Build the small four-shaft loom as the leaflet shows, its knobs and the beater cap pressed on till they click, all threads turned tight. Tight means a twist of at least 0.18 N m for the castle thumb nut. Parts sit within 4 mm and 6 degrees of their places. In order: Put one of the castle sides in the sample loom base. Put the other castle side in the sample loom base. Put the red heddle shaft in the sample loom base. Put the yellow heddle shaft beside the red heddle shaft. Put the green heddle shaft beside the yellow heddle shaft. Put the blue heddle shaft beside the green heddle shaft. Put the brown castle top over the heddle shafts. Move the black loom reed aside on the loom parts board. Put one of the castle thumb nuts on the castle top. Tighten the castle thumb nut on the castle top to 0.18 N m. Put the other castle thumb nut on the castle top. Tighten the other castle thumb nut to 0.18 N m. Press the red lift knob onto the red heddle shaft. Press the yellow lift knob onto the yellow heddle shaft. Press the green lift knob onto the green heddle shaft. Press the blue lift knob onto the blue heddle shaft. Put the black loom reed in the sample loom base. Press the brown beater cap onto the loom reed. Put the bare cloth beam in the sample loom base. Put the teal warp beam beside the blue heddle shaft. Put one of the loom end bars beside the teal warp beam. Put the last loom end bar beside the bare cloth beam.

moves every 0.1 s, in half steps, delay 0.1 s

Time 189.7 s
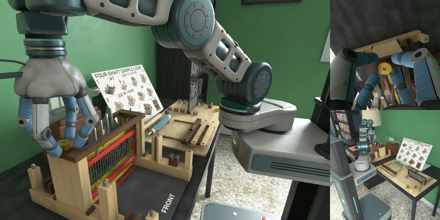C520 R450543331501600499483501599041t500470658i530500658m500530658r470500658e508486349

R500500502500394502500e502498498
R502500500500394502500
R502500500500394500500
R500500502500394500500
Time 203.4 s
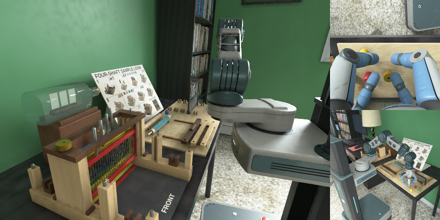C520 R580579516501600500407501463038t500471657i528500658m500528657r471500657e564484453

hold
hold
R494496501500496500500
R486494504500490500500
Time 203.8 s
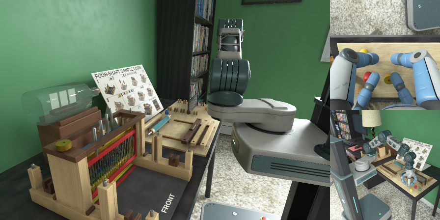C520 R580579516501600500407501463038t500471657i528500658m500528657r471500657e563484453

R474496505500480500500
R466500506500472502500
R462502506500470502500
R465504508500470500500
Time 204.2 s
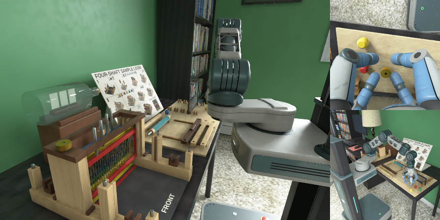C520 R574578518500600500414500448038t500471657i528500658m500528657r471500657e562483453

R469504508500474500500
R474502505500480500500
R486500502500488500500
hold
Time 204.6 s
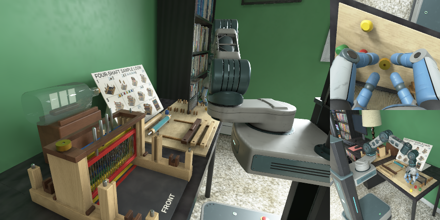C520 R568578519500600500425500434038t500471657i528500658m500528657r471500657e559484454

hold
R500500500
hold
R498502500500506500500
R498506500500518500500
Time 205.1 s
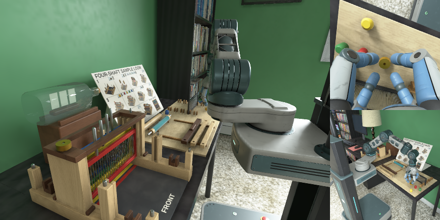C520 R568579519500600500425500434038t500471657i528500658m500528657r471500657e558484454

R496510500500530500500
R494512501500536500500
R494514503500534500500
R494516503500530500500
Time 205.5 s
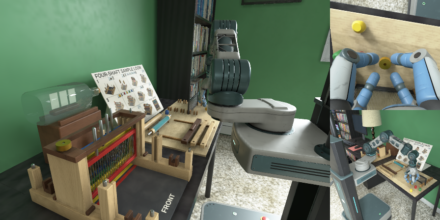C520 R567581519500600500412500452038t500471657i528500658m500528657r471500657e558485454

R496520500500522500500
R498526498e500518502
R500526500t500511500i488500500m500489500r511500500
hold
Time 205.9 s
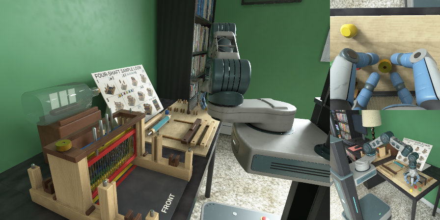C520 R566586519500600500407500464038t500471657i528500658m500528657r472500657e558487456

R500504500t500511500i489500500m500489500r511500500
R500500500t500508495i486500492m500487493r513500493
Rt500520486i467500477m500468478r532500478
Rt500527480i458500466m500459467r541500467
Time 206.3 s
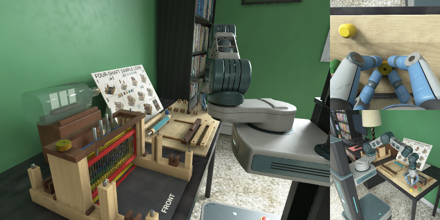C520 R566587519500600500407500463022t500480657i520500658m500521658r479500658e558488456

Rt500522487i465500475m500466476r534500476
Rt500520488
hold
R500498500m500466476
R500484498
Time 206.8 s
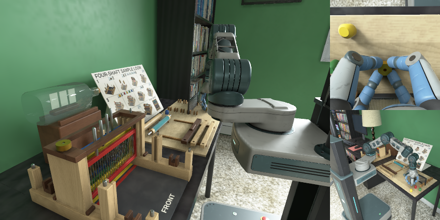C520 R566587520500600500407500463020t500481655i519500657m500520657r480500656e558488456

R495468493500498500500
R483456474500490500500
R466450452500482500500
R449456427500472500500
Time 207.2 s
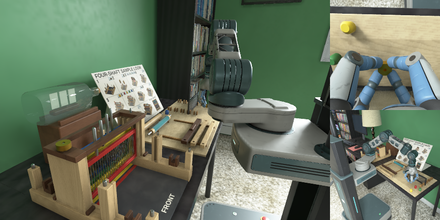C520 R564580516500600500409500459020t500481655i519500657m500520657r480500656e557485452

R442464414500468500500t500523486i462500471m500462471r537500472
R437468409500466500500t500526484i458500466m500458466r541500467
R437468409498466500500t500529481i455500460m500455461r544500462
R437470409498466500500
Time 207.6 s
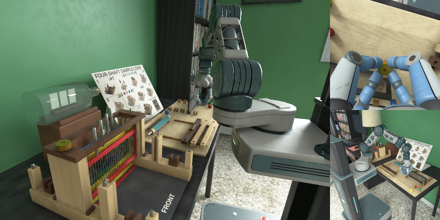C520 R551572498500600501421501439019t500481655i519500657m500519657r481500656e553475435

R437470409498466500500r544500462
R437468409498466500500e494474416
R437468409498466500500
R439470408498464500500t500527483i457500464m500457464r542500465
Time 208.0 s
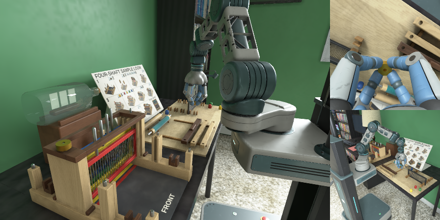C520 R537565479500600501439500421019t500481655i519500657m500519656r481500656e550467418

R437470409500464500500t500522487i463500472m500463472r536500473
R437470409500466500500t500524485i460500468m500460468r539500469
R437470409498466500500t500521488i464500473m500464473r535500474
R437470409498466498500t500519490i466500476m500466476r533500477
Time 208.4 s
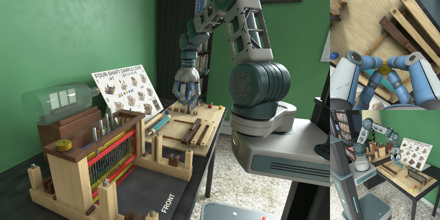C520 R524559459500600501461501408019t500481655i519500657m500519656r481500656e550462401

R437468411498466500500t500523487i462500471m500462471r537500472
R437468409500466500500t500519489i466500475m500466475r533500476
R437470411500466500500t500521488i464500473m500464473r536500474
R437470409498466500500t500524485i460500468m500460468r539500469
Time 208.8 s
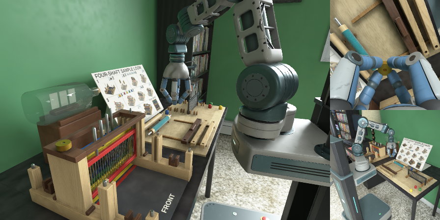C520 R510552440500600501486501401020t500481655i519500657m500519656r480500656e551459388

R437470409498466500500t500527483i456500463m500457463r543500464
R437470409498466500500t500529482i455500461m500455461r544500462
R437468409498466500500t500528482
R437468411500466500500
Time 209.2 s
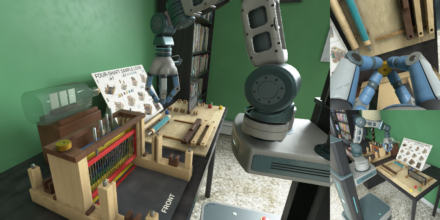C520 R497546420500600500511500401019t500481655i519500656m500519656r481500656e552458379

R437470411500466500500
R437470409498466500500e483512478
R437470411498466500500
R442474414498466502500
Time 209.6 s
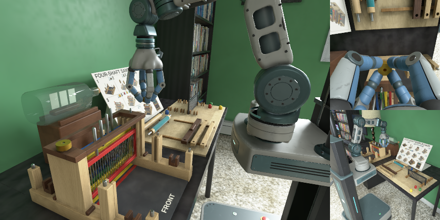C520 R483539401500600500535500406019t500481655i519500656m500519656r481500656e549459374

R447482424498470502500
R466500452500480500500
R485514478
R495514495
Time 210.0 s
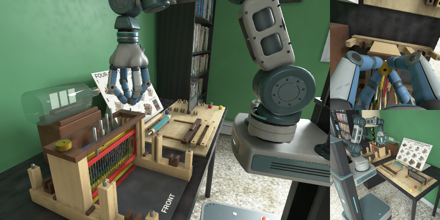C520 R474537387500600501552500415019t500481655i519500656m500519656r481500656e544461370

hold
Rt500524486i460500467m500460467r539500469
Rt500518490i466500475m500466475r533500476
hold
R500502500498500500500
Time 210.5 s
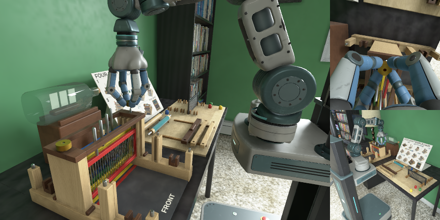C520 R474538387500600501552500415019t500481655i519500656m500519656r481500656e543461370

R502506500
R504510502498500500500
R502510500
R500512500
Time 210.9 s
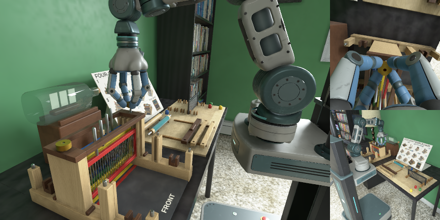C520 R474540387500600499552500415019t500481655i519500656m500519656r480500656e543461371

R500512500
R500498500t500523487i460500469m500461469r539500471
Ri460500468m500460468r539500470
hold
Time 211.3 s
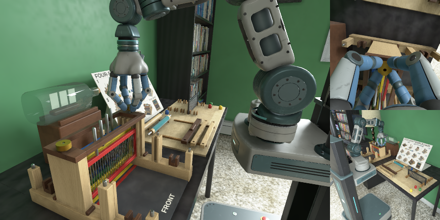C520 R474541387500600499552499415019t500481655i519500656m500519656r481500656e543461371

hold
hold
hold
Rt500520490i464500474m500464473r535500475
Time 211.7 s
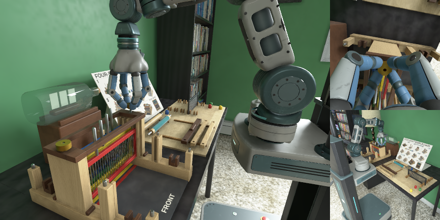C520 R474540387500600499552499415019t500481655i519500656m500519656r481500656e543461371

R500498500t500518491i466500476m500466475r533500477
R500496500
R500496500500498500500t500519490
hold
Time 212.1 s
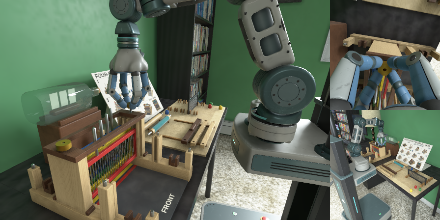C520 R474540387500600499552499415020t500480656i519500656m500519656r480500656e543461371

hold
hold
R502506500
R502510500
R500512500
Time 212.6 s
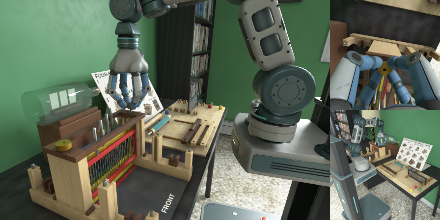C520 R474541387500600499553499415020t500480656i519500656m500519656r480500656e543461371

R500510502
R500510502
R500506500
hold
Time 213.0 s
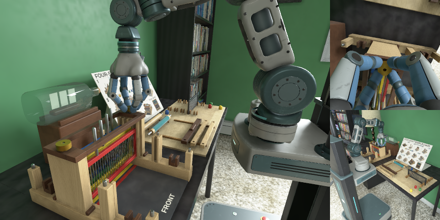C520 R474543387500600499553499415020t500480656i519500656m500519656r480500656e543461371

R500500500t500521489i463499473m500464473r536499474
Rt500519490i466499475m500466475r534499476
Ri466499475r534499476
Ri466499475r534499476
Ri466499475r534499476
Ri466499475r534499476
R500500500500520500500i466499475r534499476
R500500500500562498500i466499475r534499476
R500500500500596498500i466499475r534499476
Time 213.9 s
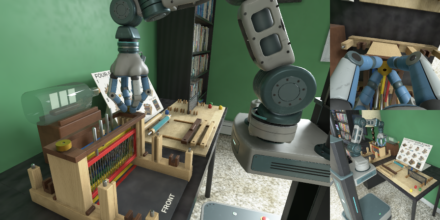C520 R474543387500600499543499410019t500480656i519500656m500519656r480500656e543461371

R500500500500608500500t500522488i462499471m500462471r538499472
R500500500500608500500t500525485i458499466m500459466r541499467
R500500500500608498500t500528483i455499461m500456461r545499462
R500498502500610498500i455499461r545499462
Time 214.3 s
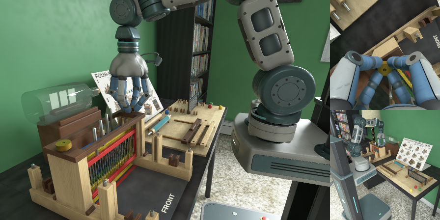C520 R474543387500600499467499406019t500480656i519500656m500519656r481500656e543461371

R500498502500610500500i455499461r544499462e502506498
R500498502500610500500i455499461r544499462
R500498500500610500500i455499461r544499462
R500498500500608498500i455499461r544499462
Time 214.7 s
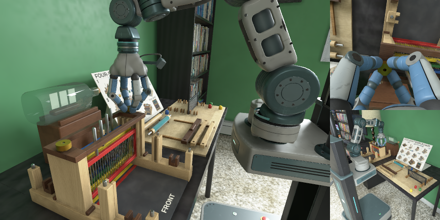C520 R474543387500600499409500458019t500481656i519500656m500519656r481500656e543462371

R502498500500608500500i455499461r544499462
R502498500500610500500i455499461r544499462
R502498500500610500500i455499461r544499462
R502498500500608498500i455498461r544498462e500508498
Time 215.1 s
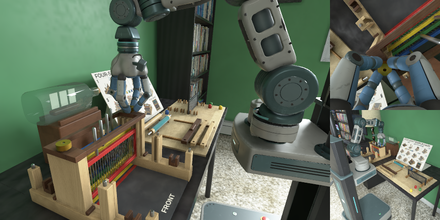C520 R474543387500600500407500536019t500481656i519500656m500519656r481500656e543462371

R502498500500608498500i455498461r544498462
R502498500500610500500i455498461r544498462
R502498500500610500500i455498461r544498462
R502496500500610500500i455498461r544498462
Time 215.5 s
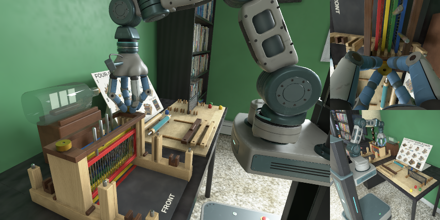C520 R474543387500600500461501592019t500481656i519500656m500519656r481500656e543463370

R502496500500608498500i455498461r544498462
R502496500500608500500i455498461r544498462
R500496500500610500500i455498461r544498462
R500496500500610500500i455498461r544498462e504508498
